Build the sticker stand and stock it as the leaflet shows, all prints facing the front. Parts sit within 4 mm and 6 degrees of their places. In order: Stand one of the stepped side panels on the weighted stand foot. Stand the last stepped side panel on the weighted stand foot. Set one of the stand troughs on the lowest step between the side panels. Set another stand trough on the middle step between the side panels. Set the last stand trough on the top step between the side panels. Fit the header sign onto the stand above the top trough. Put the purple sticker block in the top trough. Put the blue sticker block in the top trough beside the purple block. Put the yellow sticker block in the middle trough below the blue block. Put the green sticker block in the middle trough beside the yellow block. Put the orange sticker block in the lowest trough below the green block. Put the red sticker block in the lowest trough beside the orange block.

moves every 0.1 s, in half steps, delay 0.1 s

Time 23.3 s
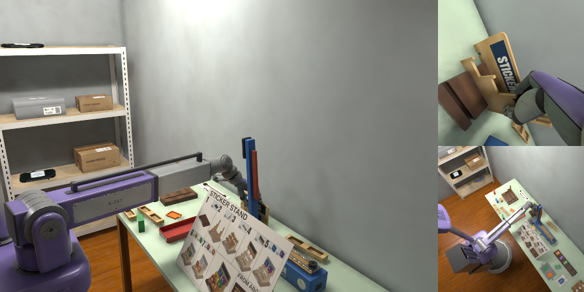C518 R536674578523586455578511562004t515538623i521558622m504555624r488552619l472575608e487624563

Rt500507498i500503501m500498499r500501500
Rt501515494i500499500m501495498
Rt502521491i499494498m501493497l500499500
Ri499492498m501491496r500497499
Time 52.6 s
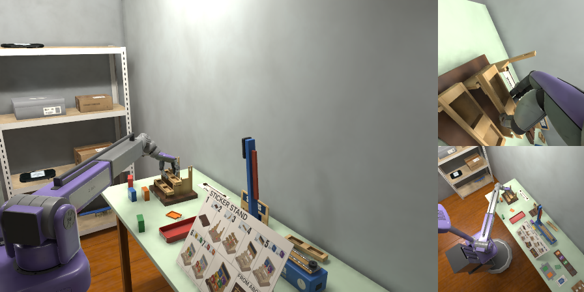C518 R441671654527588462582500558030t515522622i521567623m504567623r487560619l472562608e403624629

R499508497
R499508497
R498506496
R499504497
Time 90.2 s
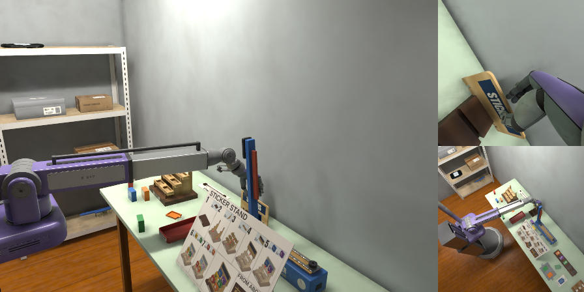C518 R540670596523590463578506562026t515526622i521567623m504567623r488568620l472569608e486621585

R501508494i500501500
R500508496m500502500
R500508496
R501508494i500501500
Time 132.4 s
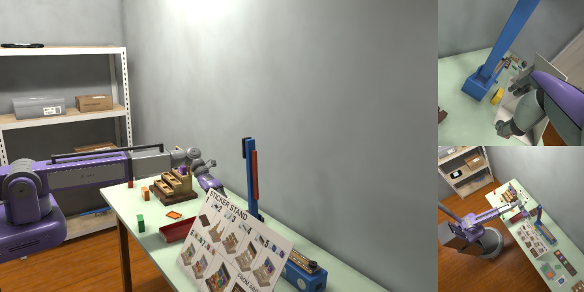C518 R503658550520596480552472419064t515508622i524587623m507587623r491531578l482532570e453618571

R568520417502502524500
R567526423505502524500
R559532433504502521500
R538532453503502514500
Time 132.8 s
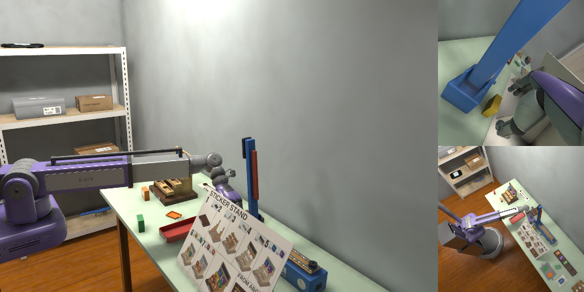C518 R517663533502598481555483418064t515508622i524587623m507587623r491531578l482532570e473618557

R518528474502502508500
R504516489
hold
hold
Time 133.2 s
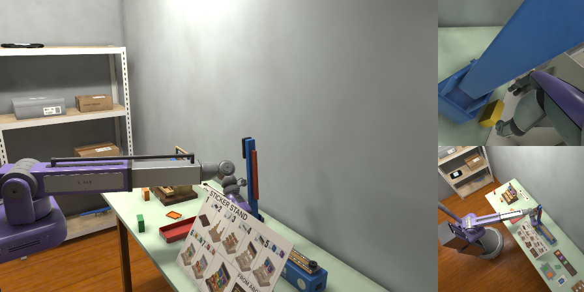C518 R523670527494598483555489417064t515508622i524587623m507587623r491532578l482532570e482622551

hold
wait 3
R499498502
hold
hold
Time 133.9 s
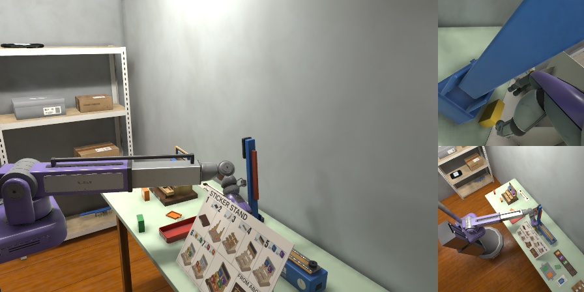C518 R522670527495598482555488417064t515508622i524587623m507587623r491531578l482532570e482622551

R498500499
R498510496
R497524493500498500500
R496540491
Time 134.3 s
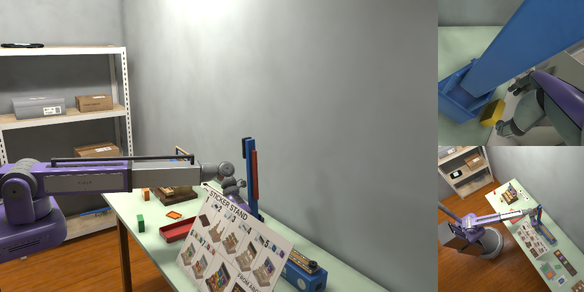C518 R522671527495598482555488417064t515508622i524587623m507587623r491532578l482532570e482623551

R496548491
R496546491499500497500
R497536493
R497528493500500500500
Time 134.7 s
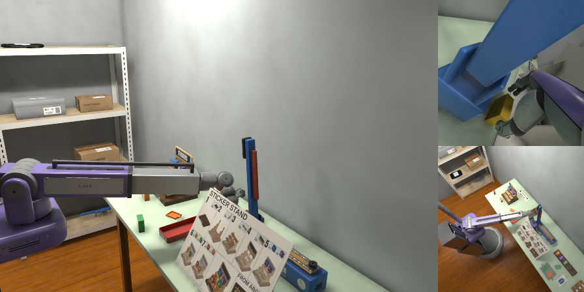C518 R522682525496598482555487418064t515508622i524587623m507587623r491532578l482532570e481633549

R499520495
R498510496
hold
hold
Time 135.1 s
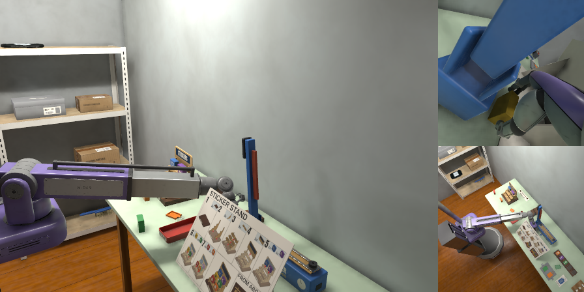C518 R522685524495598482555488418064t515508622i524587623m507587623r491532578l482532570e481635549

Rt500502500i500498500m500498500
R500498500t500505500i500495500m500495500
Ri500495500m500495500
Ri500495500m500495500
Rt499499500i500499500m500495500
Rt500497500m500495500
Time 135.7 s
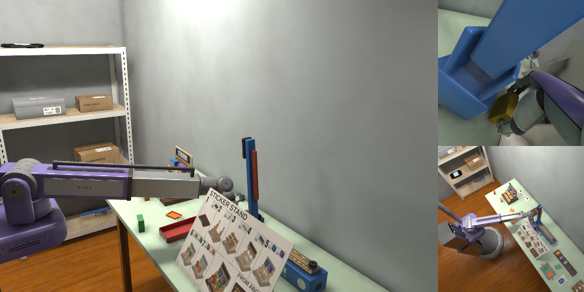C518 R522685524495598482555488418056t515511623i524582623m506582623r491532578l482532570e481635549

Rt500500499i499499500m500499499
Rt501513498i499493500m500495499r500499498l501500499
Rt501525495i499487499m499489497r500499496l501499496
Rt502531493i499484499m499484496l502499496
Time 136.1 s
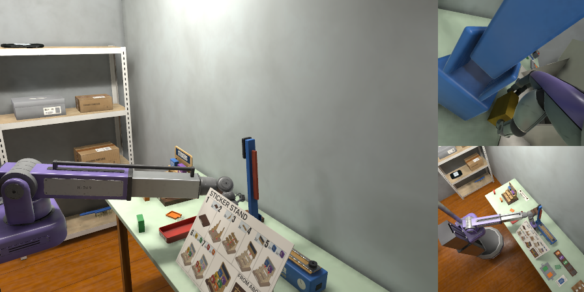C518 R522685524495598482555488418054t515511622i524581623m506580623r491531578l482532570e481635549

R499498497m499484496r500499496l502499496
Rt502531492i499484498m500482495r500499496l502500496
Rm500483496r500499496l501499496
Rr500499496l501499496
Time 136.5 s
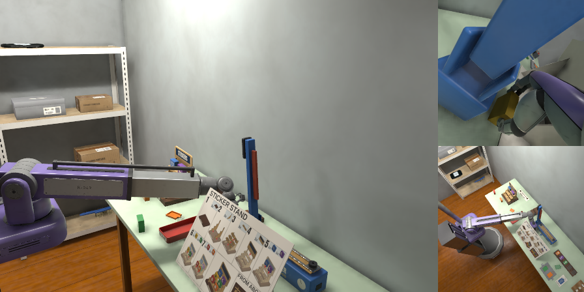C518 R522685524495598482555488418051t515513622i524578623m506578623r492530573l484531564e481635549

R499500497t502532491r500499496l500499496
hold
Rr500499496l500500498
Rr500499496l500501498
hold
R499496497r500500496
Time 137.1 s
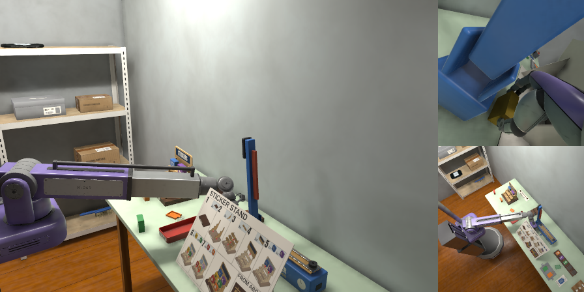C518 R522685524495598482555488418050t515513623i524578623m507578623r492528567l483530558e481635548

R498480499
R496460507498500496500
R484442527493502484500
R470432547490504473500
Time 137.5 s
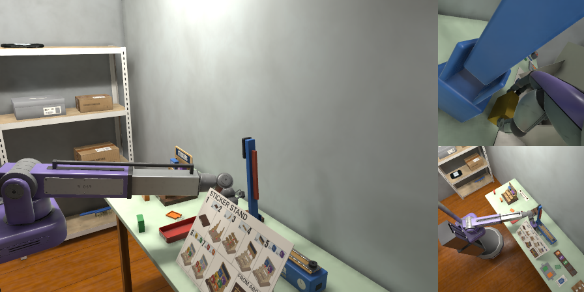C518 R521679525497598481555486418050t515513623i524578623m507578623r492528565l483531557e481632549

R454432557496502467500
R447436557504500465500
R448442560512500465500
R456446562516500465500
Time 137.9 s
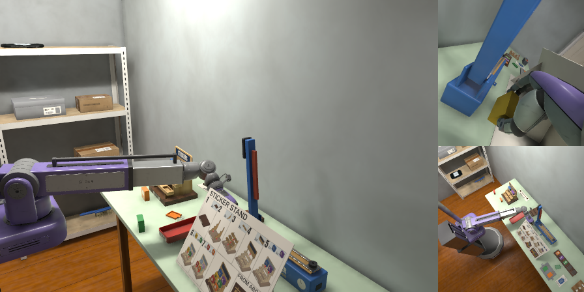C518 R512664538524595482548472417050t515513623i524578623m507578623r492528565l483531557e459623561

R469450568520498470500
R478454568523496474500
R488464556520496479500
R492474537514498488500
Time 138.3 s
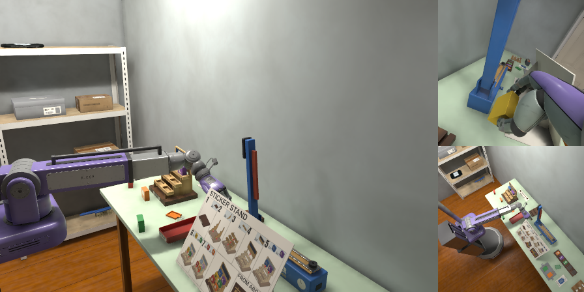C518 R507655551541591495544475414050t515513623i524578623m507578623r492528565l483531557e449618566

R498486520508498495500
hold
hold
hold
hold
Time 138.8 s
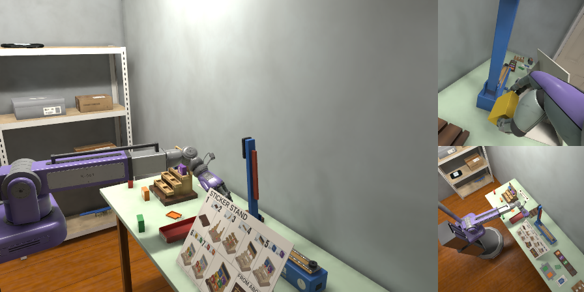C518 R507653555544590499544477413050t515513623i524578623m507578623r492528565l483531557e447616568

hold
R499500497
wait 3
B500502500
B499508500
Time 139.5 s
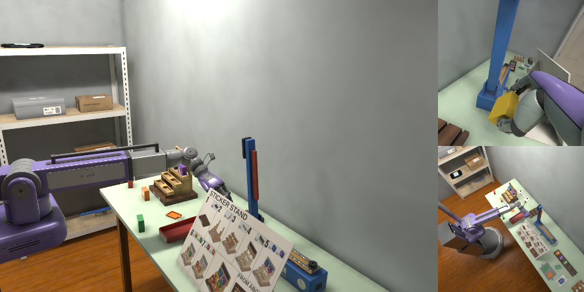C518 R507653555544590499544477413050t515513623i524578623m507578623r492528565l483531557e447616568

B497517500
B495526500
B493534500
B492541500
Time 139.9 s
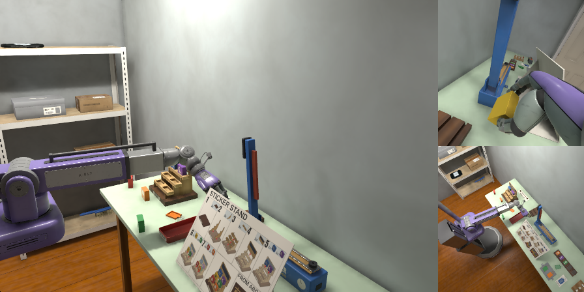C518 R503654560544590499544478413050t515513623i524578623m507578623r492528565l483531557e442616572

R496496500 B491548500
B490554500
B489559500
B488563500
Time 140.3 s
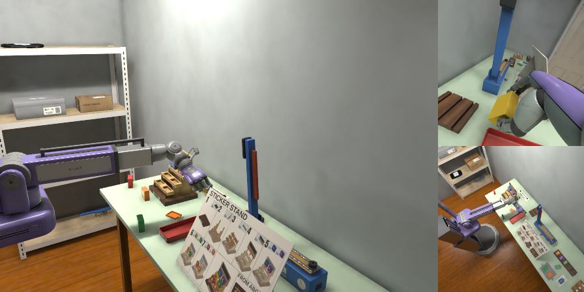C518 R485653576544590499544478413050t515513623i524578623m507578623r492528565l483531557e422616591

B487566500
B487567500
B488568500
B488569500
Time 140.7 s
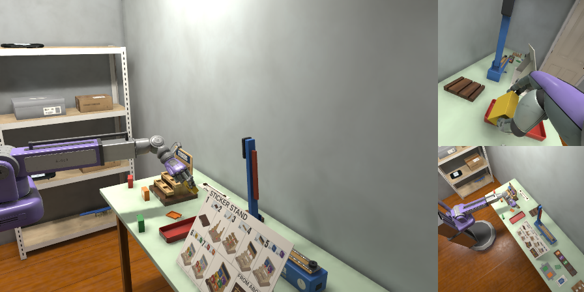C518 R466653594544590499544477413050t515513623i524578623m507578623r492528565l483531557e406616607

B488566500
B488562500
B489558500
B490554500
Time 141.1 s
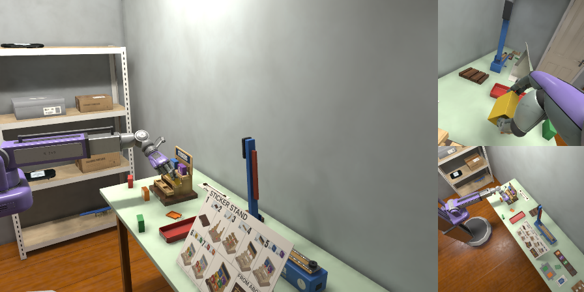C518 R445653615544590499544477413050t515513623i524578623m507578623r492528565l483531557e384616627

B491548500
B492541500
B493533500
B495525500
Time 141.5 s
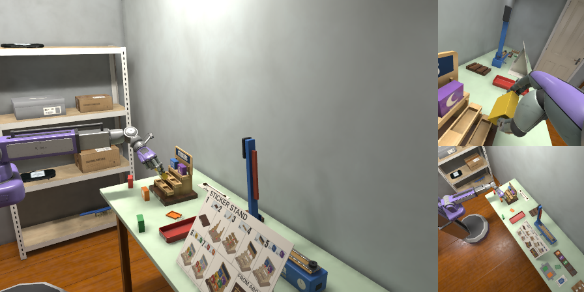C518 R429653630544590499544477413050t515513623i524578623m507578623r492528565l483531557e369616642

B497516500
B499508500
hold
hold
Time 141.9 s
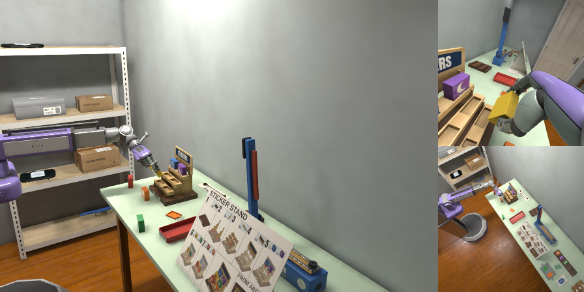C518 R423653635544590499544477413050t515513623i524578623m507578623r492528565l483531557e363616648

hold
hold
R504498512501500503500
R511500528502500508500
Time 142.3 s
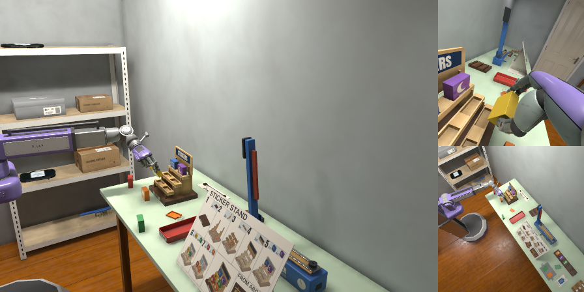C518 R423653635544590499544477413050t515513623i524578623m507578623r492528565l483531557e363616648

R521502547501500517500
R528504563501500522500
R531506572502502527500
R532506571502502532500
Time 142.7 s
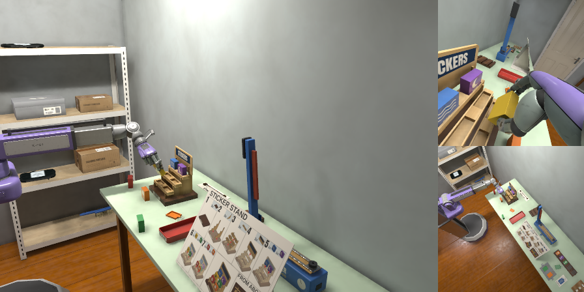C518 R427654645535594500546483413050t515513623i524578623m507578623r492528565l483531557e371614656

R530506562502500532500
R526506550501500529500
R517508534502500520500
R510512518502500513500
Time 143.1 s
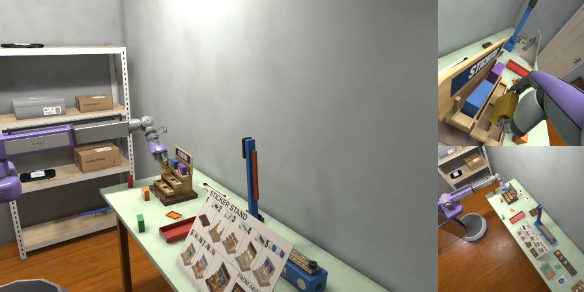C518 R433656658513599500548494412050t515513623i524578623m507578623r492528565l483531557e387610669

R503508507
hold
hold
R499498497
